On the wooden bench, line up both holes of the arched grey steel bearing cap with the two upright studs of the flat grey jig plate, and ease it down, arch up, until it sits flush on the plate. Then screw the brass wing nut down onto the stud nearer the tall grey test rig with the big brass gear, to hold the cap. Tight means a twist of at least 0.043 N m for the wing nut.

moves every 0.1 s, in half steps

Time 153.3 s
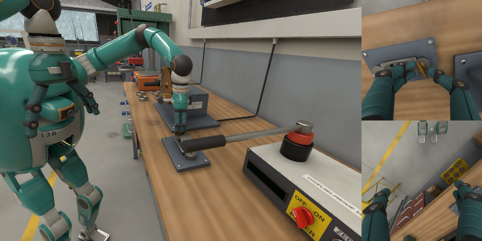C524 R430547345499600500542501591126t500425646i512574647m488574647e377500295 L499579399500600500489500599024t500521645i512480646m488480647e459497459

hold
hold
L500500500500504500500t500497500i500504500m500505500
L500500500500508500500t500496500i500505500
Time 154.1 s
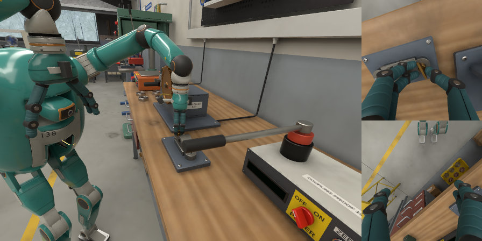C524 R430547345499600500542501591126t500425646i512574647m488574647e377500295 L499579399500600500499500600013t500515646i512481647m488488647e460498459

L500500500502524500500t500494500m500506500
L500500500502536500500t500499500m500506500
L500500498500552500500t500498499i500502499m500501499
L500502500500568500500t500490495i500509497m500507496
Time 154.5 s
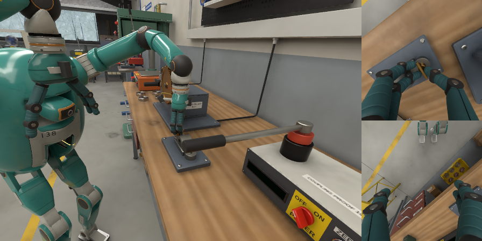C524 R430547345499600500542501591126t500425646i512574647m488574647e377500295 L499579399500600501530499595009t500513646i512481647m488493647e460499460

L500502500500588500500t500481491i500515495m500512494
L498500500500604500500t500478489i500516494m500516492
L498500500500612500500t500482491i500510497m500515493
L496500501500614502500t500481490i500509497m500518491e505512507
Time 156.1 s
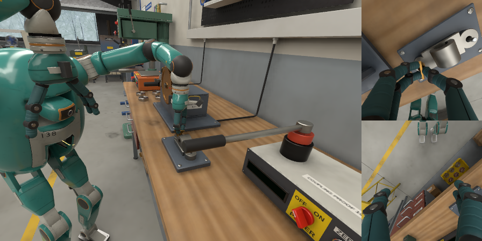C524 R430547345499600500542501591126t500425646i512574647m488574647e377501295 L499579399500600500473500404001t500509645i512488645m488493646e465511465

L500500502500534500500
L500500502500530500500
L500500502500528500500
L500500502500528500500
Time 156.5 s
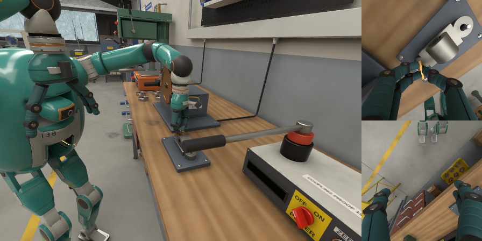C524 R430547345499600500542501591126t500425646i512574647m488574647e377501295 L499579399500600500450500414001t500509645i512488645m488494646e465512466

L500500502500528500500
L500500502500526500500t500478488m500522488
L500500502500520500500e498494500
L500500502500514500500
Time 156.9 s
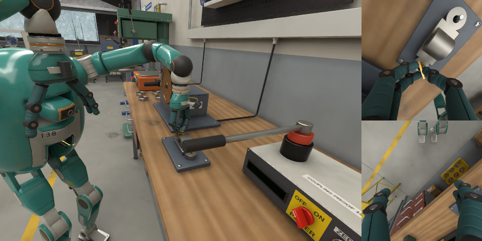C524 R430547345499600500542501591126t500425646i512574647m488574647e377500295 L499579399500600500438500421002t500509645i512487645m488494646e465512466

L500500500500496500500
hold
hold
hold
hold
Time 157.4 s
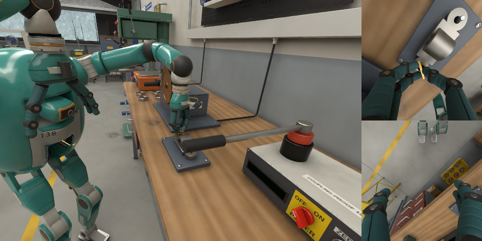C524 R430547345499600500542501591126t500425646i512574647m488574647e377500295 L499579399500600500440500420002t500509645i512487645m488494646e465512465

L500500500500492500500t500484492i500509497m500515492
L500500500500482500500t500495498i500503499m500505498
L500498500500480500500t500501500i500499500m500499500
L500498500498486500500t500502500i500497500m500498500
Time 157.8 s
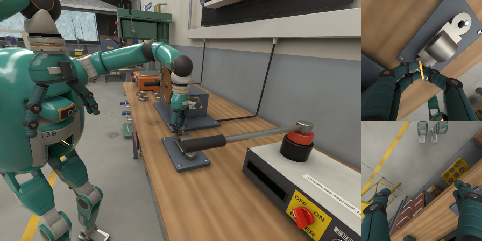C524 R430547345499600500542501591126t500425646i512574647m488574647e377500295 L499579399500600500450500414004t500511645i512487645m488492647e465512465

L500494500498492500500t500503500i500496500m500497500
L500486500t500505499i500495500m500495499
L500474500t500509500i500493501m500489500
L496464501i500496501
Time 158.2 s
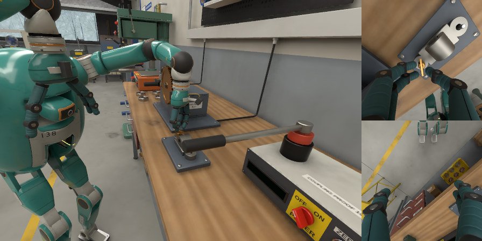C524 R430547345499600500542501591126t500425646i512574647m488574647e377500295 L499575399500600500452500412018t500518645i512481646m488485646e465511466

L483450496i500499501
L470438490i500500501
L457434486
L451440485
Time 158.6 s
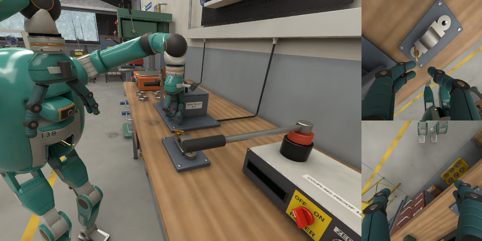C524 R430547345499600500542501591126t500425646i512574647m488574647e377500295 L491562397500600499452499412024t500521645i512480647m488480647e463505466

L459454486
L474470492
L487486496
hold
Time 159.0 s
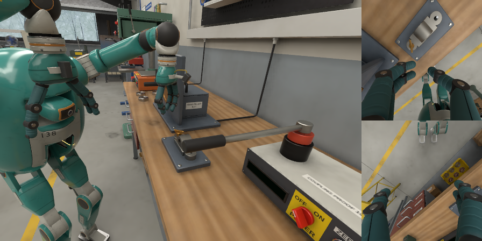C524 R430547345499600500542501591126t500425646i512574647m488574647e377500295 L487557395500600500452500412024t500521645i512480647m488480647e461501466

hold
hold
hold
hold
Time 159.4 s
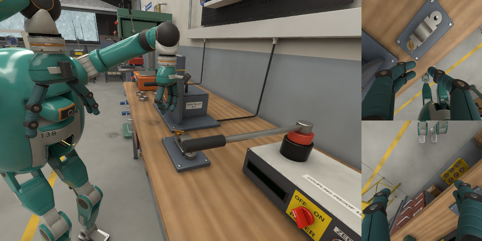C524 R430547345499600500542501591126t500425646i512574647m488574647e377500295 L487557395500600500452500412024t500521645i512480647m488480647e461501466

hold
hold
hold
hold
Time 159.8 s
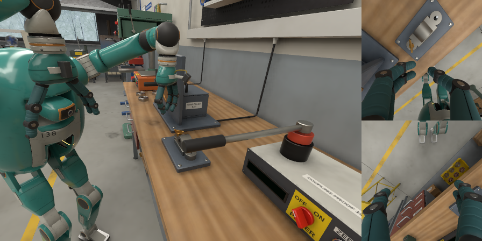C524 R430547345499600500542501591126t500425646i512574647m488574647e377500295 L487557395500600500452500412024t500521645i512480647m488480647e461501466

done
